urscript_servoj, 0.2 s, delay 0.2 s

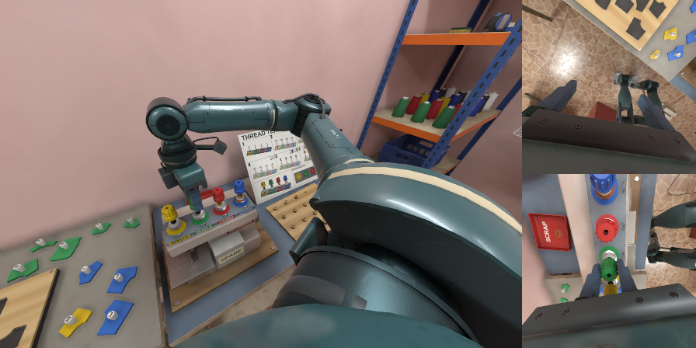R joints 96 52 -86 116 97 -97 166, 402 -199 1024, 0 0 -100, -98 19 0, 29. L joints -6 114 26 123 120 -92 40, 323 329 1112, 0 0 -100, 0 -100 0, 110. Torso joints 397. Base. Head -51 37. Camera 84 -68 1339, 50 -62 -60, -78 -63 0
servoj([1.6766, 0.9005, -1.4947, 2.0222, 1.6974, -1.6879, 2.8904]) # right
rq_move(189) # right
servoj([-0.1119, 1.9848, 0.4476, 2.1464, 2.0881, -1.5985, 0.7010]) # left
rq_move(0) # left
set_torso([0.397])
set_base([0.000, 0.000, 0.0000])
set_head([-0.8898, 0.6467])

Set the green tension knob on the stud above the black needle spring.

rq_move(154) # right
set_head([-0.8875, 0.6469])
